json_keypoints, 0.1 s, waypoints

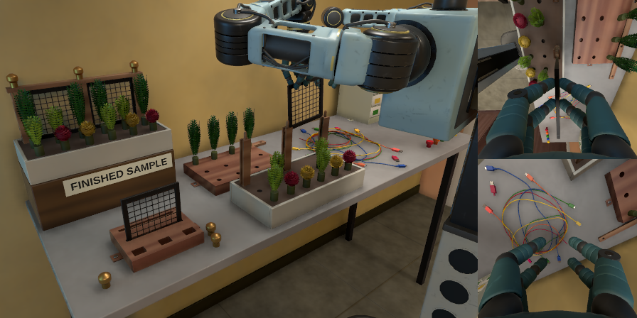R 483 -289 254, 0 0 -100, 64 77 0, 32, tips 19 -24 131, 19 24 131, -19 24 131, -19 -24 131. L 397 7 320, -2 -11 -99, 98 -20 1, 2, tips 19 8 131, 19 -9 131, -19 -8 131, -19 10 131. Base. Camera -190 871 552, 63 -66 -41, -73 -69 0
{"right": {"points": [482.9, -289.6, 373.7, 466.4, -309.3, 253.6, 499.6, -269.4, 253.7], "thumb": [18.6, -24.0, 130.9], "index": [18.6, 24.2, 131.0], "middle": [-18.6, 24.3, 130.9], "ring": [-18.6, -24.1, 131.0]}, "left": {"points": [398.5, 19.6, 439.8, 407.1, 4.8, 320.5, 386.0, 9.1, 320.4], "thumb": [18.7, 8.3, 131.1], "index": [18.6, -9.4, 131.2], "middle": [-18.6, -8.3, 131.3], "ring": [-18.6, 9.6, 130.9]}, "base": [0.0, 0.0, 0.000]}

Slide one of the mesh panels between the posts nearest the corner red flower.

{"right": {"points": [483.0, -289.6, 373.6, 466.7, -309.2, 253.6, 499.5, -269.7, 253.6], "thumb": [18.6, -23.9, 130.8], "index": [18.6, 23.6, 131.1], "middle": [-18.6, 23.9, 130.9], "ring": [-18.6, -23.5, 130.9]}, "left": {"points": [397.0, 7.4, 436.0, 405.0, -3.0, 316.4, 385.4, 0.9, 316.4], "thumb": [18.7, 1.3, 128.5], "index": [18.6, 1.3, 126.3], "middle": [-18.6, 2.7, 126.2], "ring": [-18.6, 0.8, 127.1]}, "base": [0.1, 0.1, 0.000]}
